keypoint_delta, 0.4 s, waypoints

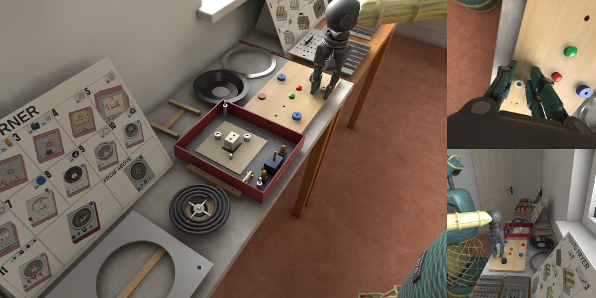R 308 624 825, 0 100 0, -83 0 56, 29. Camera 664, 1 74 67, 100 -1 0

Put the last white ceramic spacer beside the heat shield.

R501501500487499509511499493
